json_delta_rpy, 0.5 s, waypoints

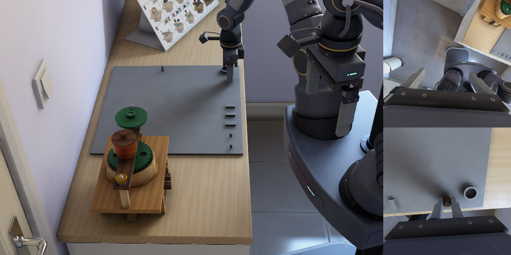R 192 -552 29, 0 0 -100, -29 -96 0, 19. L 267 219 493, 0 0 -100, 0 -100 0, 110. Base. Camera 653 864 1070, -17 -74 -65, -97 25 -4

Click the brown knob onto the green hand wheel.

{"right": {"position": {"x": 119.9, "y": 102.8, "z": 111.7}, "rotation": {"roll": 0.0, "pitch": 0.2, "yaw": 30.0}, "grip": 0.00}, "left": {"position": {"x": 0.1, "y": 0.6, "z": -0.1}, "rotation": {"roll": -0.1, "pitch": 0.0, "yaw": 0.0}}, "base": {"forward": -0.1, "left": -0.1, "turn_left": 0.0}}
